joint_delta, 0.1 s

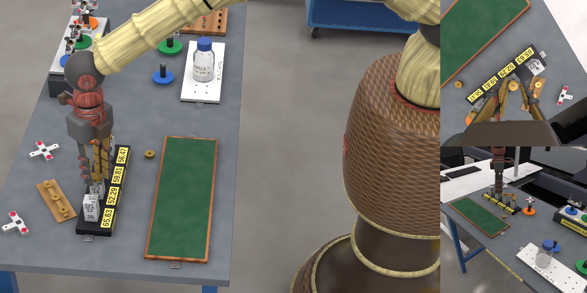R joints -15 55 18 50 0 57 -127, 790 199 91, 0 0 -100, 62 79 0, 30. Torso joints 212. Camera 528 1379 1231, -1 -75 -66, -100 -3 4

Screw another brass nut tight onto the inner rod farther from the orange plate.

R498494504506496492194483
